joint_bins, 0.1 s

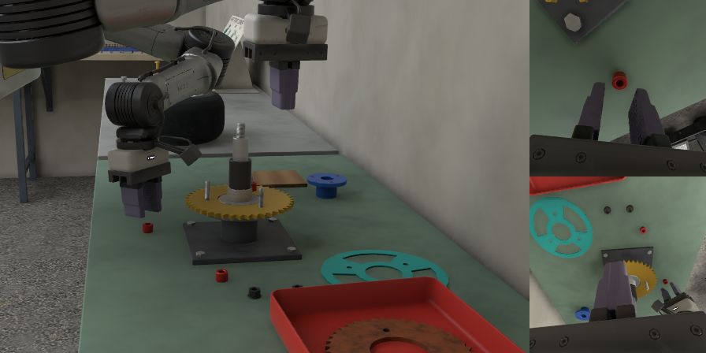R joints 90 59 -79 105 93 -100 -58, 504 -335 272, 0 0 -100, -97 -24 0, 0. L joints 73 4 -105 116 63 -83 78, 297 -80 43, 6 -4 -100, -61 -79 0, 30. Torso joints 372. Base. Camera 419 -1238 418, 7 96 -27, 100 -6 3

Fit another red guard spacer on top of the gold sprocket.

128 128 128 128 128 128 128 0 125 128 125 126 125 130 128 80 128 128 128 128
